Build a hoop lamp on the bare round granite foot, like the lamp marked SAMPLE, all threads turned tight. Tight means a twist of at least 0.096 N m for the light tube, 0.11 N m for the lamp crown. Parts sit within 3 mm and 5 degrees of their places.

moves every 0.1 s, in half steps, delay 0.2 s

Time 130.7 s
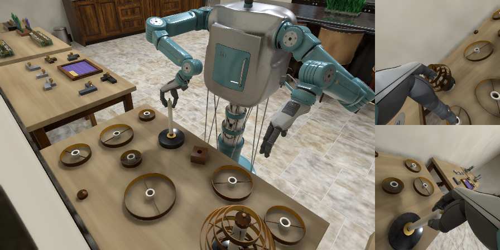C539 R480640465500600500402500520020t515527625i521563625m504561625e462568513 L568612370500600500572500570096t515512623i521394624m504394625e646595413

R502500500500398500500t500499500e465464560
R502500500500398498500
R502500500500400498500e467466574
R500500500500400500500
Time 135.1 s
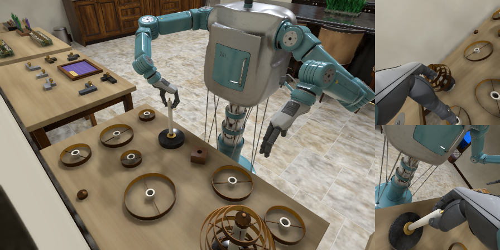C539 R480640466500600500598500481015t515531624i521561625m504561625e452572534 L568612371500600500572500570096t515512623i521394624m504394625e646595413

R500500500500594500500i500491497
R500500498500592500500t502513497i500490497m501496499
R500500498500582500500t502514496i499489496m501495498e497432521
R500500498498566500500t502515495
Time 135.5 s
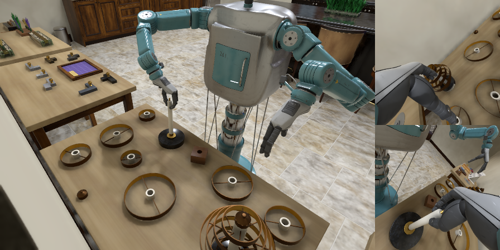C539 R480640466499600501576501434015t514531624i521561626m504561625e449568543 L568612371500600500572500570096t515512623i521394624m504394625e646595414

R498500500500552498500e505448495
R500500500500546498500e499492508
R500500500500548498500e494534523
R502500500500564500500e491576534
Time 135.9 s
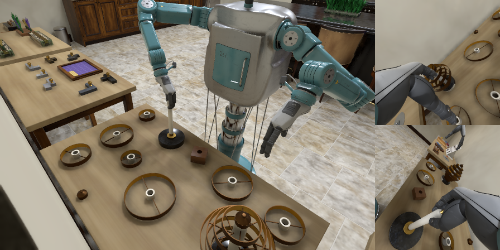C539 R480640466500600501539501408014t514531624i521561625m504560625e449555545 L569613371500600500572500570096t515512623i521394624m504394625e646595414

R498500498500582500500
R496500499500596500500t504515496m500495498
R496500499500604502500
R496500499498608502500
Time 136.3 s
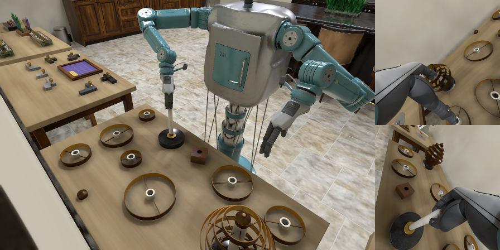C539 R481640466501600501490501400014t514532624i521561625m504561625e448567550 L568612371500600500572500570096t515512623i521394624m504394625e646595414

R496500499498608500500e523536419
R496500501500606500500e530522410
R496500501500606502500
R496500501500606502500e540510410
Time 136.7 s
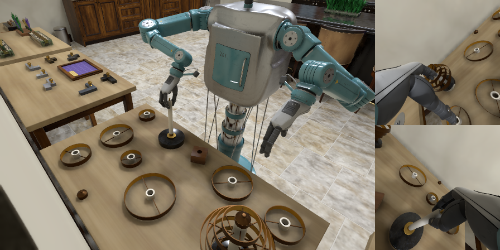C539 R480640465501600500423501436014t515531624i521561625m504560625e451577539 L568612371500600500572500570096t515512623i521394624m504394625e646595413

R496500503502606502500e540476410
R496500503502606502500e541454416
R496500503500606502500e541458430
R496500503500580502500e529470457
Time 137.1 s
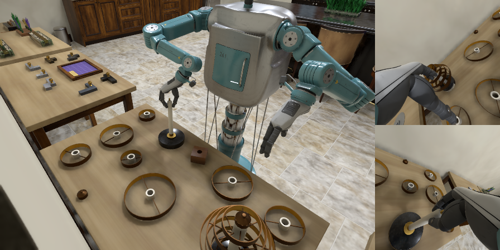C539 R480640465501600500400501507014t515531624i521561625m504560625e459578520 L568612371500600500572500570096t515512623i521394624m504394625e646595413

R496500503500538500500
R498500502500510500500
hold
hold
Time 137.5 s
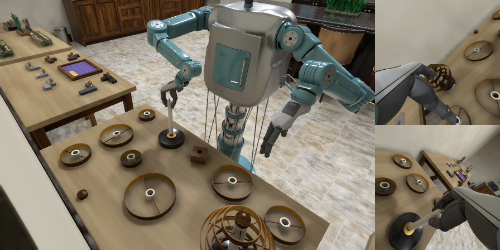C539 R480640465500600500414500551014t515531624i521560625m504559625e465572510 L568612370500600500572500570096t515512623i521394624m504394625e646595414

Rt501511497i500492498m500498499
R496500503500496500500t500503499i500498499m500499499
R496500503500484500500t500499500i500501500m500501500
R498500502500464500500t500499500i499502500m500502500
R498500500500432498500t500499500i500502500m500503500
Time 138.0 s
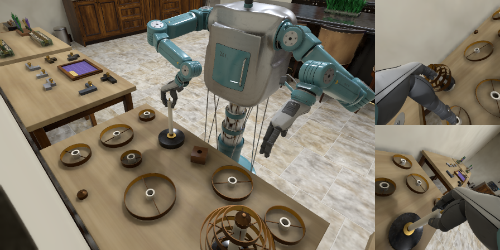C539 R480640465499600500412500548016t515529625i521561625m504560625e465571510 L568612370500600500572500570096t515512623i521394624m504394625e646595414

R500500500500404498500t499499500i500503500m500503500e468460540
R500500500500392500500t499495500i500506500m500507501
R500500500500388500500
R502500500500388500500i500504500e462464575
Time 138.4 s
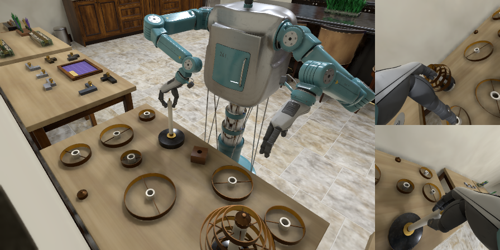C539 R480640465500600499401500488023t515526625i521565625m504564625e459565518 L568612371500600500572500570096t515512623i521394624m504394625e646595413

R502500502500388500500t500500499m500502500
R502500500500388498500t500501500e469464586
R502500500502388498500e475478585
R502500502502388498500t500501500
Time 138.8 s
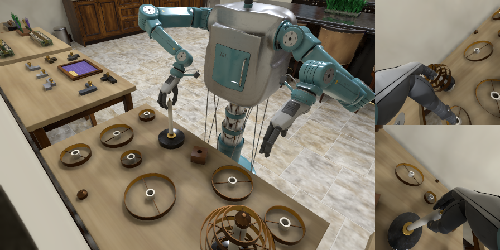C539 R480640465500600500441500419030t515524624i521569625m504569625e452558534 L568612371500600500572500570096t515512623i521394624m504394625e646596413

R502500502500396498500
R500500498498428498500
R499498496498462498500
R500498498500478498500
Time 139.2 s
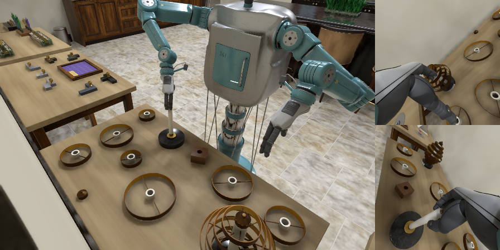C539 R480640466500600500508501400029t515525624i521569625m504569625e451550542 L568612371500600500572500570096t515512623i521394624m504394625e646595414

R498498500500484500500
R500500500500484500500
R500502500500482500500
R500502502502482500500e515476477
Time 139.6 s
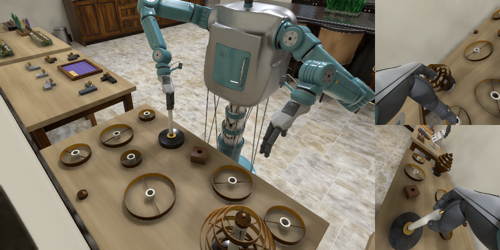C539 R480640466500600500521500402029t515525624i521569625m504569625e452546540 L568612371500600500572500570096t515512623i521394624m504394625e646595414

R500500502502484500500e511486482
R498500498500484500500e503498493
R498500498498482500500e493514507
R502500500500482500500e483534521
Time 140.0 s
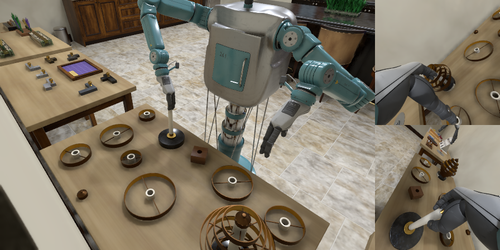C539 R480640465500600501534500406029t515525624i521569625m504569625e455541536 L568612371500600500572500570096t515512623i521394624m504394625e646595413

R504500501500480500500
R502500500500468500500
R498500500500450500500e475606545
R496500503500438500500e486608527
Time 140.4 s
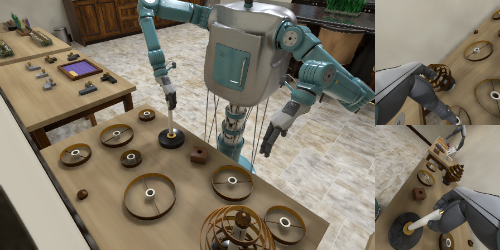C539 R481640465500600501550500413029t515525624i521569625m504569625e450552542 L568612371500600500572500570096t515512623i521394624m504394625e646595414

R498500502500426500500
R500500502500408500500
R502500500498410500500
R502500500498448498500
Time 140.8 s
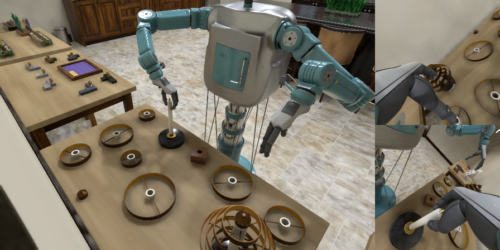C539 R480640466500600501582501443029t515525624i521569625m504569625e449567544 L568612371500600500572500570096t515512623i521394624m504394625e646595414

R500500500500482500500
hold
hold
R500500500500502502500t500501500i500498500m500498500
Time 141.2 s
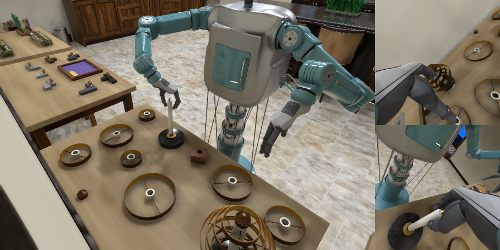C539 R480640466501600500596499473029t515525624i521569625m504569625e451573536 L568612371500600500572500570096t515512623i521394624m504394625e646595413

Rt500505500i500495500m500495500
R500498502m500495500
R500500502500502500500t500504500i500495500m500495500
R500500500t500504500i500495500m500495500
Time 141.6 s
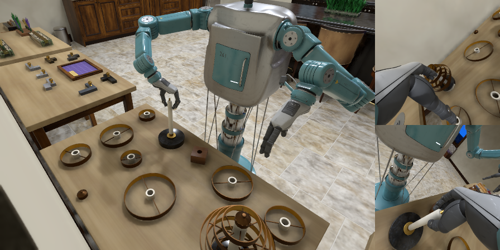C539 R480640466500600500596500473021t515528624i521565625m504565625e451572536 L568612371500600500572500570096t515512623i521394624m504394625e646595414

R500500500500502500500t500499500i500495500m500495500
Rm500494500
Rt500505499i500497499m500499499
R498500500500502500500t501515496i500493497m500498498
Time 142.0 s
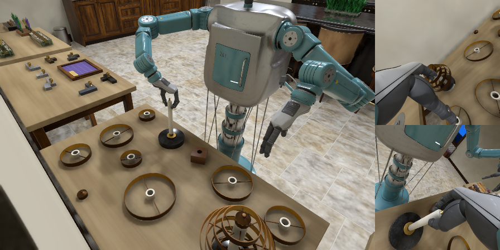C539 R481640466500600500596500471017t515528625i521561626m504560626e451572537 L568612371500600500572500570096t515512623i521394624m504394625e646595414

R498500500500510500500t502521494i499490496m500496497e497490507
R500500500500544500500t501515496i499492497e491480530
R502500498500578502500i499491497m501494498
R500500498498584500500t501514496i499490497e489458544
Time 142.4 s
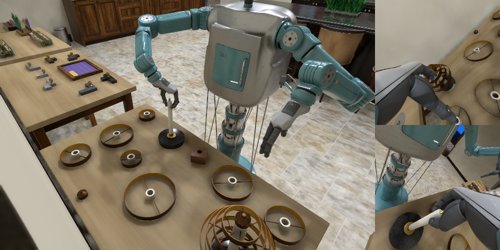C539 R480640466499600501591501459014t515532624i521560625m504561625e450570540 L568612371500600500572500570096t515512623i521394624m504394625e646595413

R500502498498572500500t502516495i499489497
R498502498500566500500t502519494i499488496m500493497
R498502498500560500500t502520493i499487495
R498502500500552498500m500493497e502470502
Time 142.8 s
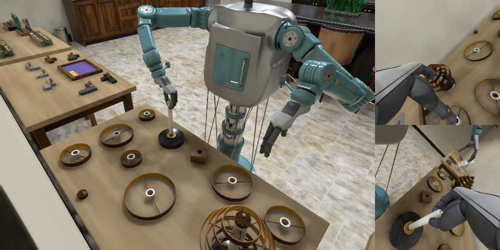C539 R481640466499600501555501417014t516532624i521560626m504560625e449560546 L569612371500600500572500570096t515512623i521394624m504394625e646595413

R500502500500548498500e497516517 Le502496500
R498502498502548500500i500487495e491550530
R498502498500548500500e494564525
R496502499498546500500
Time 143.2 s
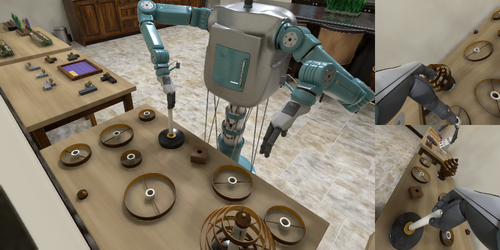C539 R481640466500600501527501404013t514532624i521560625m504561625e449557547 L568612370500600500572500570096t515512623i521394624m504394625e646595413

R496502499500544500500
R496502499500542500500
R496502499500542502500t506519493m501491496
R494502499500542502500
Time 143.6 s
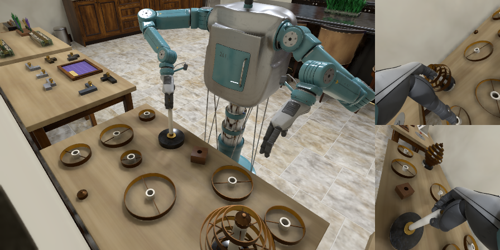C539 R481640466500600500491500400013t512532624i522559625m504561625e448569550 L569612371500600500572500570096t515512623i521394624m504394625e646595413

R494502499500542500500
R496504503502540500500t508519494
R498504502502540500500
R501504504502542500500
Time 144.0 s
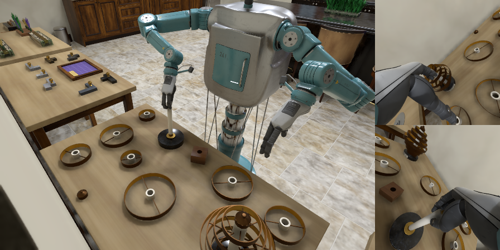C539 R480640465500600500462500407013t511532623i522559625m504562626e449573547 L568612370500600500572500570096t515512623i521394624m504394625e646595413

R503504504502536500500t511519494
R503504504502522500500
hold
hold
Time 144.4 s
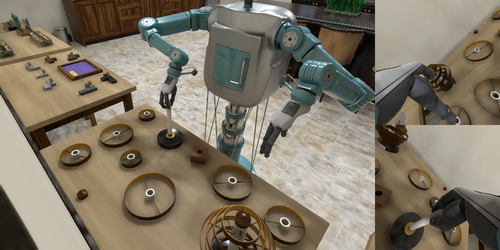C539 R480640465500600500443500418012t514533624i522558625m504563626e450576543 L568612370500600500572500570096t515512623i521394624m504394625e646595413

R501504504502512500500t501515494m500488495
R501504504502526500500t497513495m500488495
R501504506502532500500
R501504506502532500500t495512496m501492498e510506472
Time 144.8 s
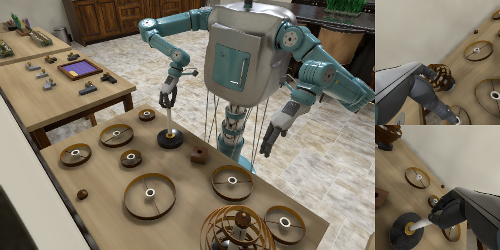C539 R480640465500600500436500423004t523539622i521555623m504561625e450577541 L568612370500600500572500570096t515512623i521394624m504394625e646595413

R501504506502532500500
R501504504502528500500
R501506504504518499500t495511495i499493498m500491497
R501506506
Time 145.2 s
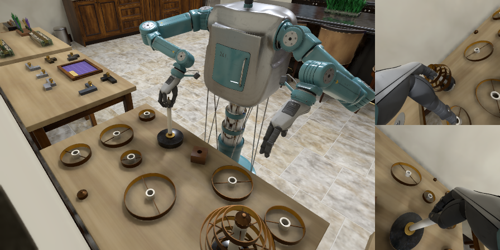C539 R480640465500600499419499442000t522541622i521552623m504560625e453579535 L568612370500600500572500570096t515512623i521394624m504394625e646595413

Rt496512495
Ri500493497m501491497
hold
R501506506502506498500
R501506506502518498500
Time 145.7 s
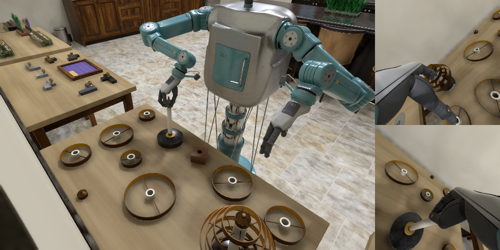C539 R480640465500600500417499444000t521541622i521552623m503559625e453579534 L568612370500600500572500570096t515512623i521394624m504394625e646595413

R503508506502528500500
R503508506502532500500
R503508506504532497500e514510473
R501506506504532497500i499492497
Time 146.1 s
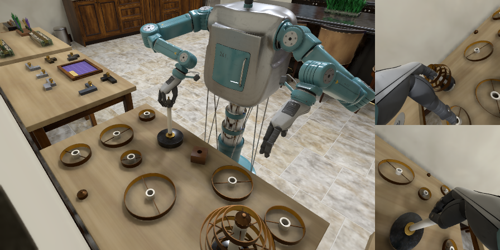C539 R479640465500600499411499454000t521542622i521552623m504558625e454581531 L568612371500600500572500570096t515512623i521394624m504394625e646595413

R503506506502524500500m500493498
R505506505502512500500t497512495
R505506505
hold
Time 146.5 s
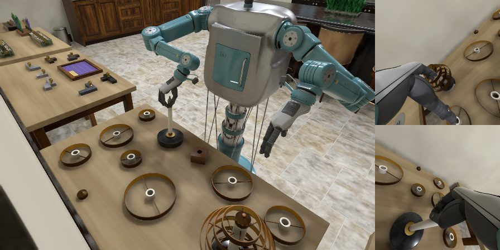C539 R479640465500600499403499475000t520542622i521552624m504556624e457583527 L568612370500600500572500570096t515512623i521394624m504394625e646595413

Rt498512495i499491496
L497502505t500498501i500502501m500503500
Rt497504498i500497498m500500499 L480514524503500504500t500497501m500501500
R503506506t496491502i501509501m500509501 L461528545508500509500t500486504i500509503m500505501
R503506506502498498500t495481503i501517502m500510501 L445538562510500513500t500497501i500503501m500503500
